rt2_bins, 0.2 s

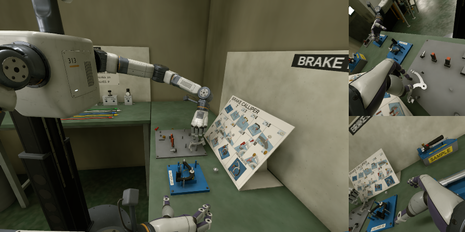R 538 -264 84, 18 91 -36, 98 -20 0, 96, tips 15 -12 123, 21 106 124, 4 106 125, -13 107 122, -28 104 102. L 585 151 73, 1 10 -99, 29 95 10, 8, tips 15 -30 125, 16 -63 126, 7 -43 74, -10 -40 66, -21 -39 60. Base. Camera 520 -575 474, -6 93 -37, 100 8 2

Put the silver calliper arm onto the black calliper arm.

0 128 128 128 128 128 128 0 128 128 128 128 128 128 128 128 128 128 128 128 128 128 128 128 133 121 128 128 115 232 128 128 128 128 128 128 128 128 128 128 128 128 128 128 128 128 128 128
